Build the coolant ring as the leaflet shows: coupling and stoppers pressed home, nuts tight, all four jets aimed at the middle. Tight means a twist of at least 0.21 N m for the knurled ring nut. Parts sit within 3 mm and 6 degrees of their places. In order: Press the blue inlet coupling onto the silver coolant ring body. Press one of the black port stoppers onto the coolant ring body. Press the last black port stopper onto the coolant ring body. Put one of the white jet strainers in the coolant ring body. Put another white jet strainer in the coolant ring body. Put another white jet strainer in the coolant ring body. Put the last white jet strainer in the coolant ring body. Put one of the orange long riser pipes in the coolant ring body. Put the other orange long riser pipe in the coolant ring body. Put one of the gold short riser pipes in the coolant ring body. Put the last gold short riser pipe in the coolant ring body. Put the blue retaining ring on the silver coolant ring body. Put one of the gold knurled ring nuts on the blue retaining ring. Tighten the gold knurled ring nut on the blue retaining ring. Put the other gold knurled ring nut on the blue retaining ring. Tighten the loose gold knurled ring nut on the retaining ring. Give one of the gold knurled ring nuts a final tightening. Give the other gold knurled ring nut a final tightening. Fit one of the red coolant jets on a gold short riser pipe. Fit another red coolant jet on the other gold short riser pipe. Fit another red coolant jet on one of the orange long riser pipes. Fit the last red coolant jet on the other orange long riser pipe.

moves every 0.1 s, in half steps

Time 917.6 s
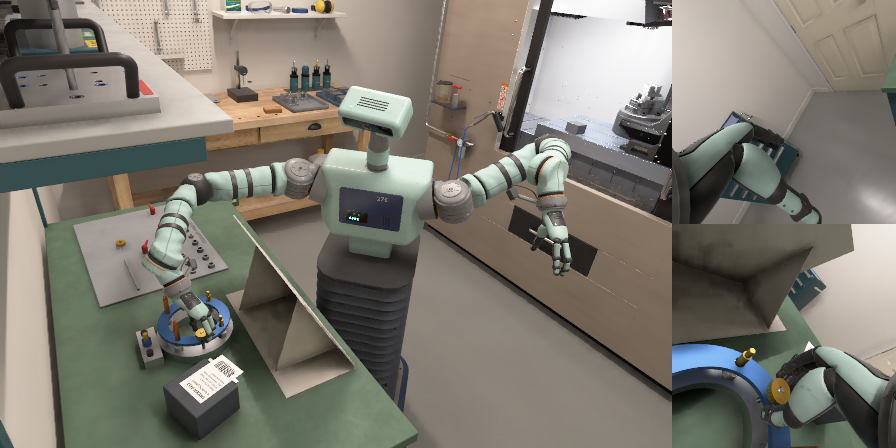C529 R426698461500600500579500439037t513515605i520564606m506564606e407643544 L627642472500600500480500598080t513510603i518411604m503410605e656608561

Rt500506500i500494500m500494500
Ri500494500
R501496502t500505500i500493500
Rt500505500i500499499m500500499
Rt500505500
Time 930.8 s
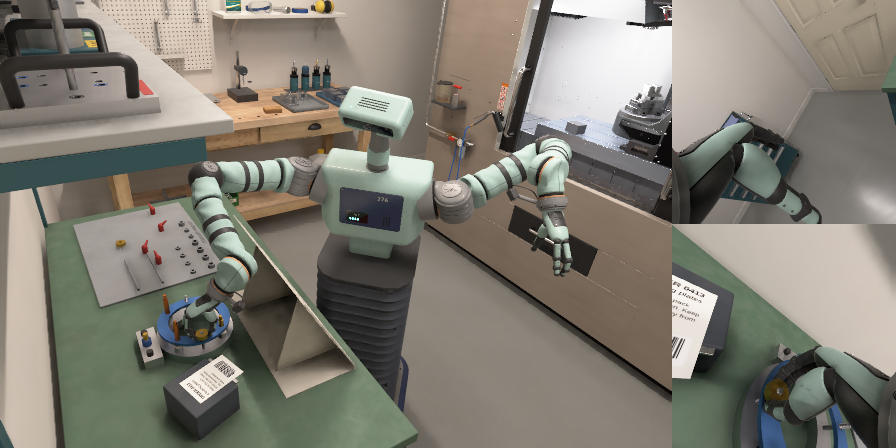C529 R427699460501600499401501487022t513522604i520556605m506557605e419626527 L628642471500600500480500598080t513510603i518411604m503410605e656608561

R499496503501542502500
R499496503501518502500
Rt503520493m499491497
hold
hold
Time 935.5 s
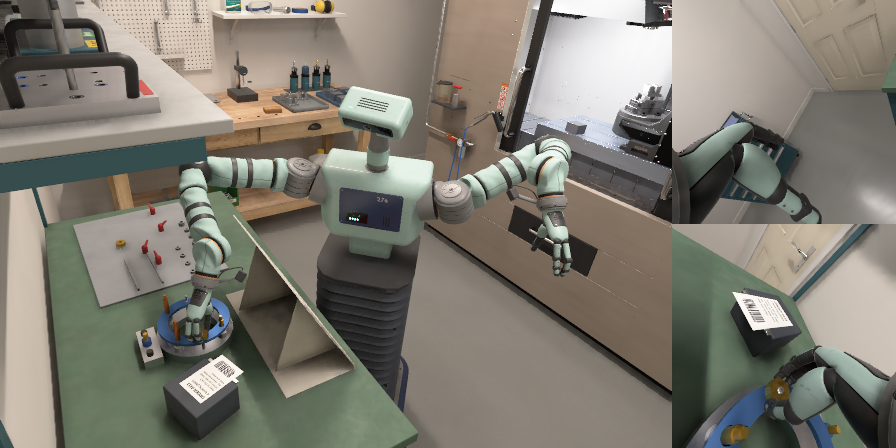C529 R427699460502600501458502409022t513522604i520557606m505557605e407630547 L628642471500600500480500598080t513510603i518411604m503410605e655608561

R501498502499606503500
R500498500501608502500
R500496500501608502500e553486417
R500496500501608502500
R498496501501604502500
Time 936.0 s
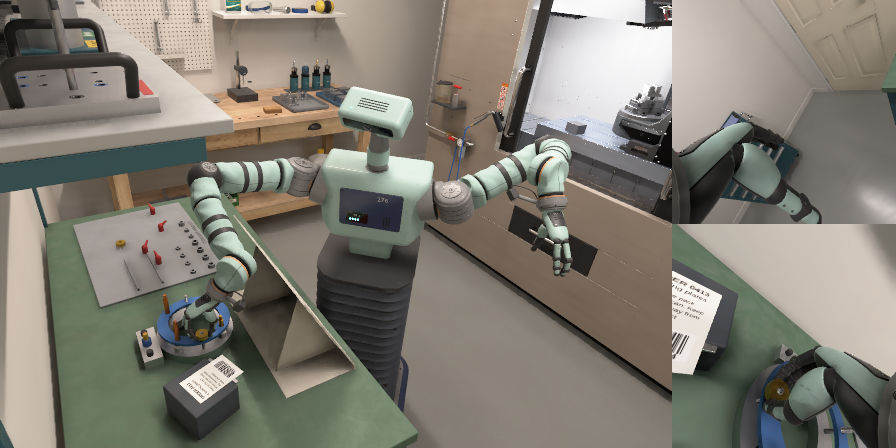C529 R427699460502600500401502488022t513522604i520557606m505556605e418627528 L628642471500600500480500598080t513510603i518411604m503410605e655608561

R499496503501582502500
R501496502501554502500
R501496502501528502500
hold
hold
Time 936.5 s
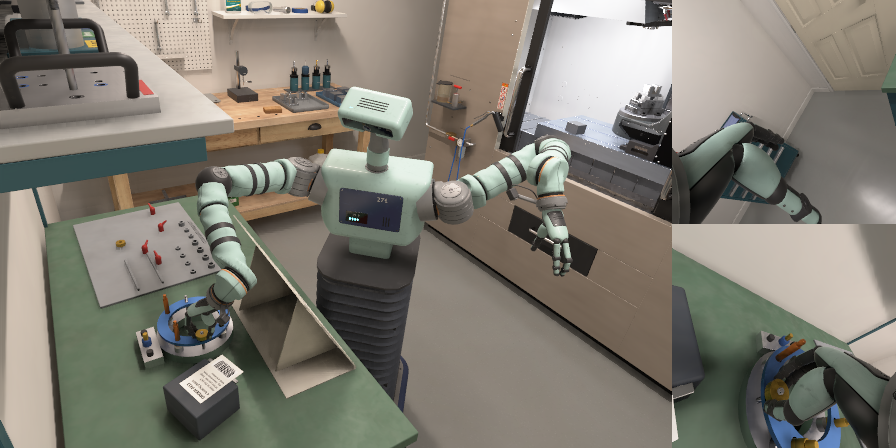C529 R427699460501600500403501522022t513521604i520556605m505556605e427626520 L627642471500600500480500598080t513510603i518411604m503410605e655608561

Rt500519494m500491497
R499496503500496500500t500509498i499495499m500496499
R499496503500492500500t500499500i500501500m500499500
R499496503500484500500m500501500
R501496502500470500500t500499500i500502500m500502500
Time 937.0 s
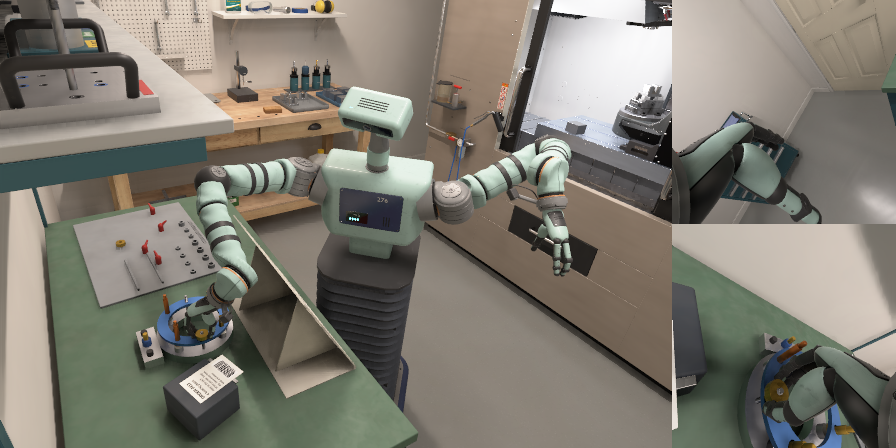C529 R427699460501600500401501513026t513520605i520558606m505557606e425626521 L628642471500600500480500598080t513510603i518411604m503410605e655608561

R501498502500444500500t500498500i500502500m500502500
R499498503499420498500t500497500i500503500m500503500
R499498503497410499500t500495500i500505500m500506499
R497498504497408499500m501505499
R498498505499408498500t499498500e457506568
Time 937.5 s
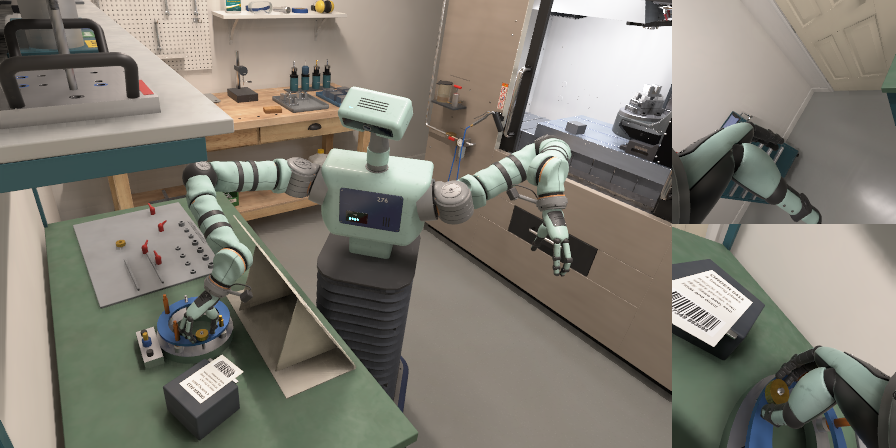C529 R427699460500600501420501439036t513515605i520563606m505564605e413629535 L628642472500600500480500598080t513510603i518411604m503410605e655608561

R500496504499406498500m501501500
R499496503499406498500
R497498504499412498500
R498496501497430499500m500499500
R498496501497450499500
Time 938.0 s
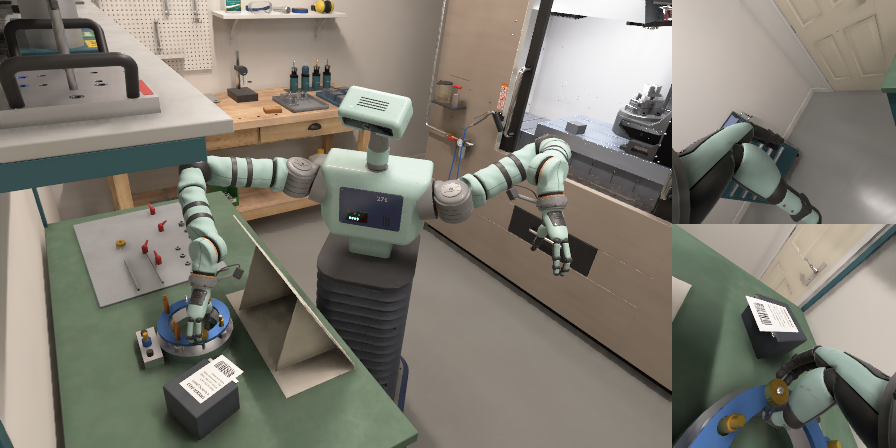C529 R427699460500600500485500401037t512515605i520564606m506564605e406630549 L627642472500600500480500598080t513510603i518411604m503410605e656608561

R498498501499474498500
hold
hold
hold
Rt500505500i500494500m500495500
hold
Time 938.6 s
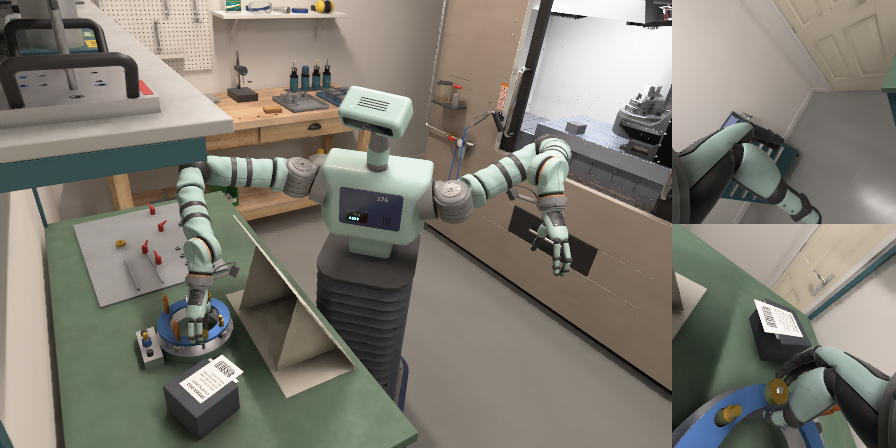C529 R427699460500600500492500400032t512517605i520561606m506561605e406630550 L628642471500600500480500598080t513510603i518411604m503410605e656608561

Rt500505500i500493500m500495500
Rt500505500i500493499m500495500
Rt500504500i500498499m500495500
Rt500503499i499496499m500499499
Rt501511497i499493498m500496498
Rt501515496i499491498m499494497
R502498504500520500500t501514496
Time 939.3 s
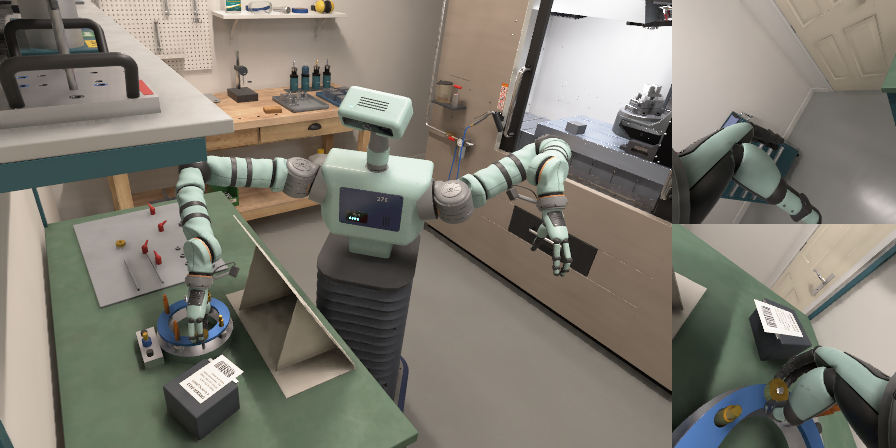C529 R427699460500600500492500400023t513522604i521557605m506557605e406630550 L627642471500600500480500598080t513510603i518411604m503410605e656608561

R502498504500556500500i498491498
R501496502500582500500
R501496502500590500500t503514496i498489497m500492498e523494447
R501496502501592502500t503516495i498488497
R500496500501592502500t503519494i498487496m500491497
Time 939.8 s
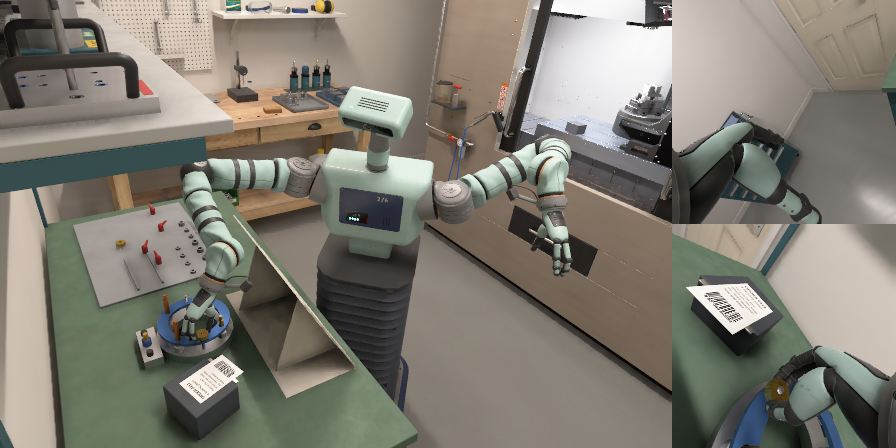C529 R427699460501600500429501430022t512522604i521557606m505557605e411629540 L628642471500600500480500598080t513510603i518411604m503410605e656608561

R500496500501590502500e544490431
R501496502501590502500i498489497
R501496502501580502500
R501496502501560502500
R499496503501536502500
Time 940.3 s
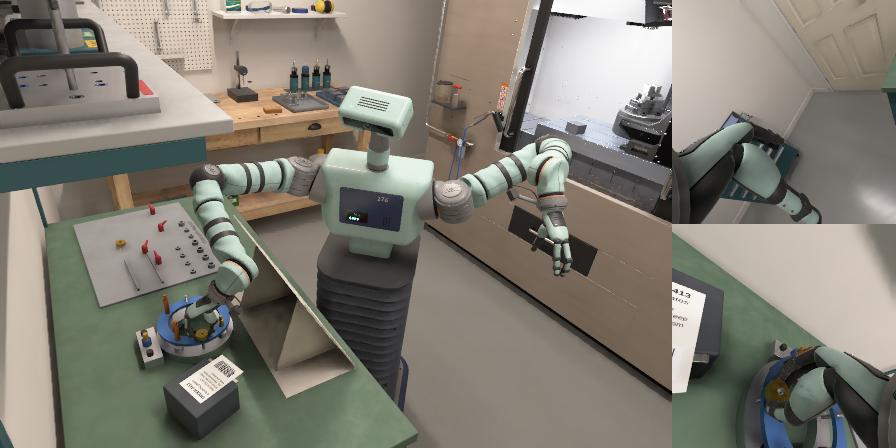C529 R427699460501600500400501497022t511522604i520556605m505557605e422627524 L628642471500600500480500598080t513510603i518411604m503410605e656608561

R499496503500516500500
Rt505516495i498490497m500493497
Rt505514496i499491498m500494498
Rt505517495i498490497m500493497
R501496502500498500500t502509498i499495499m500496499
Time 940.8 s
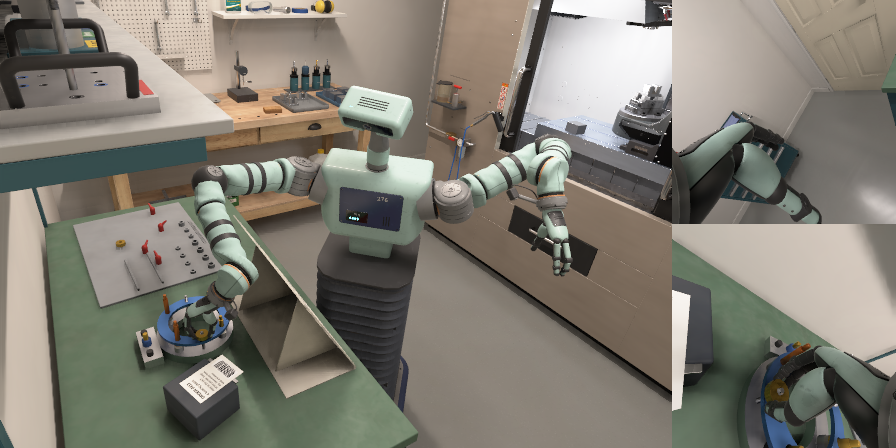C529 R427699460500600500400500504023t512521604i521556606m505557605e423627523 L628642472500600500480500598080t513510603i518411604m503410605e656608561

R501496502500496500500t499500500i499500500m500500501
R499496503500488500500t499499500i500501500m500501500
R499496503500478500500t500499500i500501500m500502500
R500498504500462500500t500499500i500502500
R502498504500440500500t500498500i500503500m500503500
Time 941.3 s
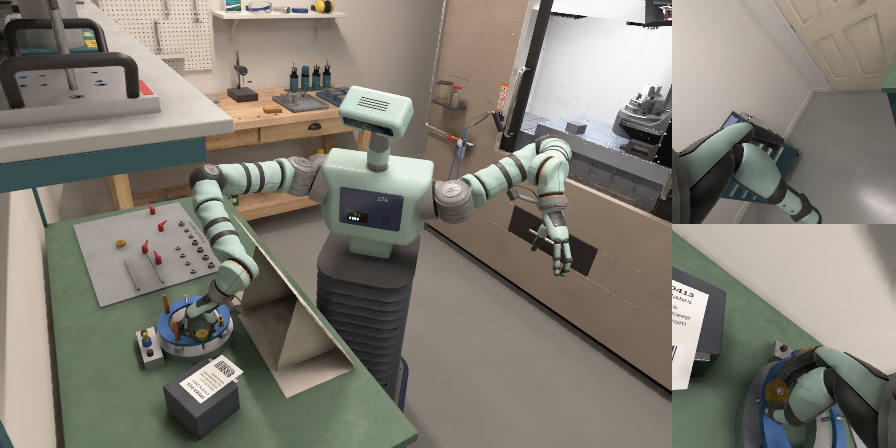C529 R427699460500600500401500485027t511519604i520559606m505559605e420627526 L628642471500600500480500598080t513510603i518411604m503410605e656608561

R500498504499426498500t500494500i500506500m500506500
R499498503499422498500t501496500e461506555
R497496504498440501500i500503499m500503500
R499496503498472501500
R501498502499492498500t501500500m500499500
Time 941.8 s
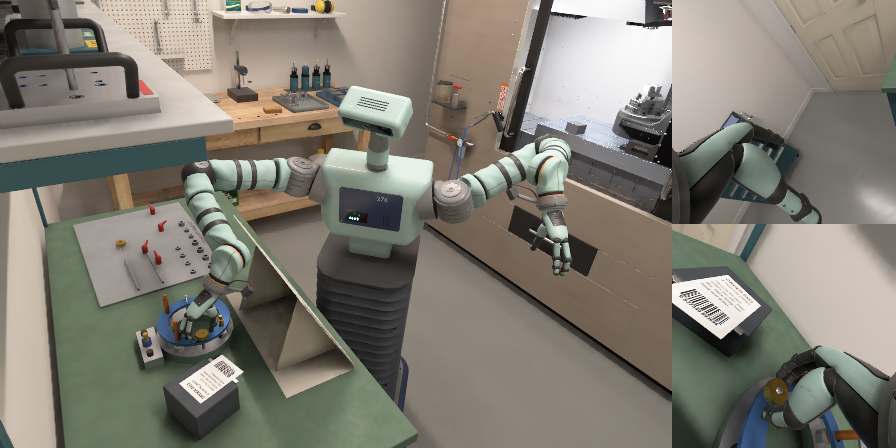C529 R427699460499600500424500436037t512515604i520564605m505564605e412629538 L627642472500600500480500598080t513510603i518411604m503410605e656608561

R501498502
hold
hold
Rt500505500i500496500m500495500
hold
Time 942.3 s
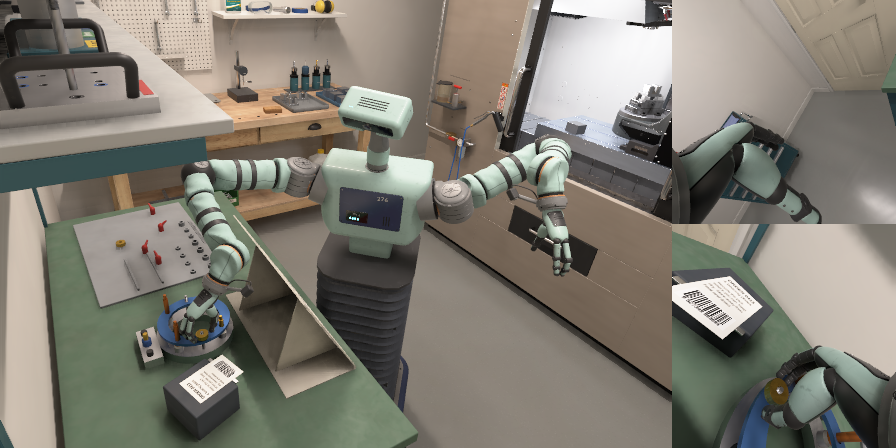C529 R427699460500600500424500435035t513516604i520563605m505563605e411629538 L628642471500600500480500598080t513510603i518411604m503410605e656608561

Ri500496500m500495500
Rt500504500i500496500m500495500
Rt500504500i500496500m500495500
Rt500499500m501500500
R501498502500520500500t500503499i499500500m500498499
R501498502500556500500t501511497i499496499m500494497
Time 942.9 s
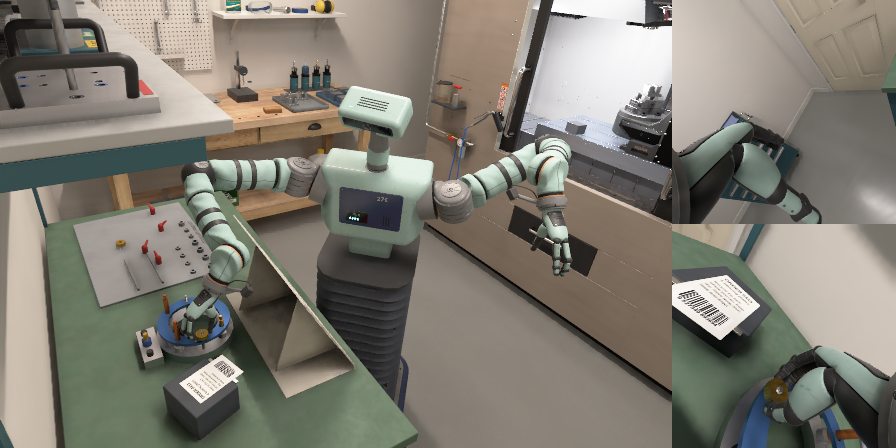C529 R427699460500600500420500440026t513520604i520558605m505558606e412629537 L627642472500600500480500598080t513510603i518411604m503410605e656608561

R500498500500580500500t502519495i499492498m500490496
R500496500500588500500t503519494i499490497m500490496
R500496500501570502500
R500496500501534502500t504519494i498491498m499490497
hold
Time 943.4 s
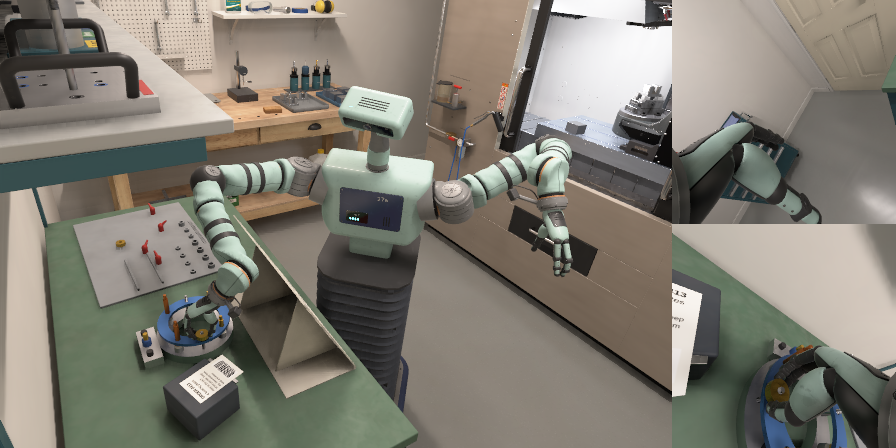C529 R427699460501600500400501497022t510522604i521557605m505557605e421627525 L628642471500600500480500598080t513510603i518411604m503410605e656608561

Rt505519495
R499496503
Rt503510498i499496499m500495498
Rt499500500i500500499m501500500
Rt500499500i500501500m500501500
Rt500499500i500502500m500502500
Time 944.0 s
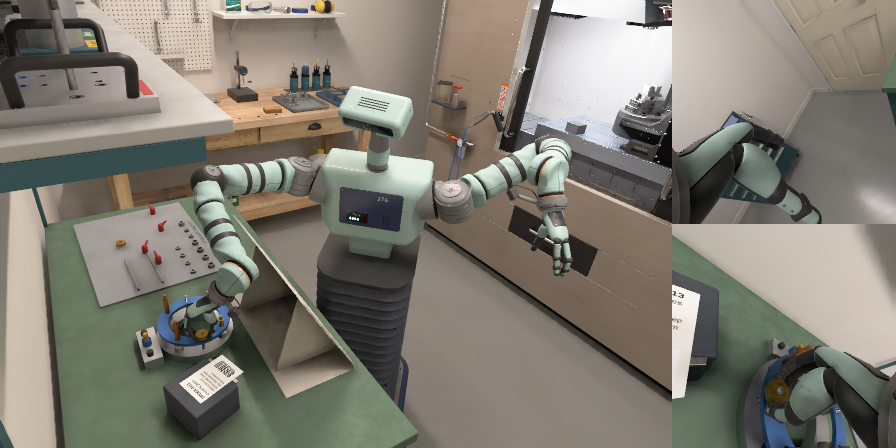C529 R427699460500600500400500497026t510520604i521559605m505558605e422627524 L628642471500600500480500598080t513510603i518411604m503410605e656608561

Rt500498499i500502500m500502499
Rt500498500i500503500m500503500
Rt501491500i500508500m500508500
Rt502491500i500508500m500509500
Rt502492500m500507500
hold
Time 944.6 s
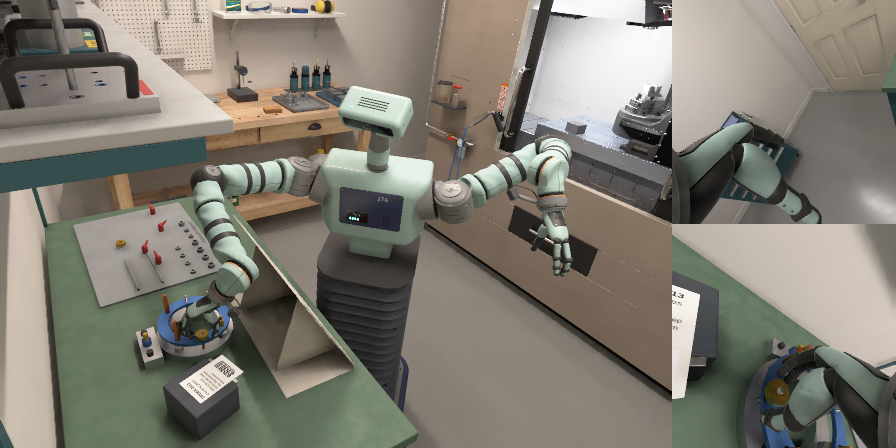C529 R427699460500600500400500497045t512511604i521568605m505568605e422627524 L628642471500600500480500598080t513510603i518411604m503410605e656608561

hold
hold
R499486503t501500500
R499464503
R499442503
R499424503
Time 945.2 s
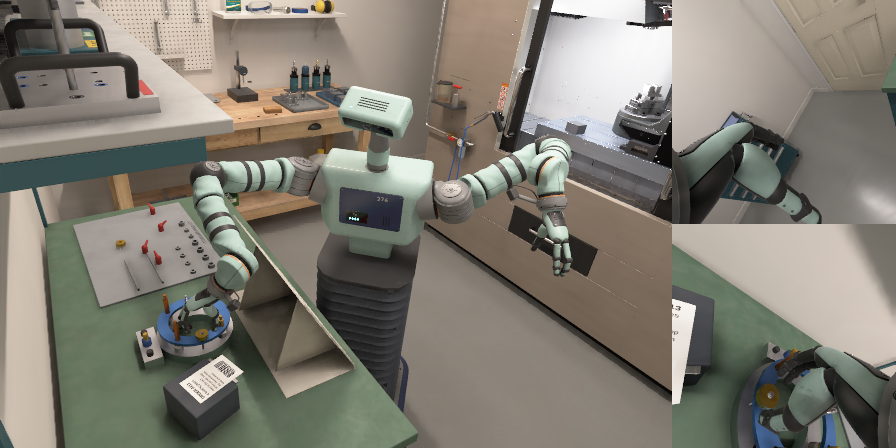C529 R427692460500600500400500497046t513510604i521568605m505568605e421623526 L628642471500600500480500598080t513510603i518411604m503410605e656608561

R501408502
R501398502
R499394503
R499392503
R495394507
